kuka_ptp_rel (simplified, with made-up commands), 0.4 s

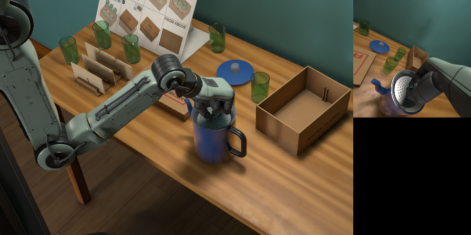R joints -11 -5 124 5 -83 -7, 505 117 151, 0 0 -100, 95 32 0, 3, tips 19 40 148, 21 71 150, 8 54 76, -14 52 67. Torso joints 740. Base. Camera 370 -952 1295, 2 69 -73, 99 -12 -9

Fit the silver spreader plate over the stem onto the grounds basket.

PTP_REL {A1 -0.01, A2 0.03, A3 -0.05, A4 0.00, A5 0.01, A6 0.01}
GRIP(4.6)
SET_thumb({thumb_x -2.9, thumb_y -15.9, thumb_z 4.9})
SET_index({index_x -2.3, index_y 14.8, index_z 4.3})
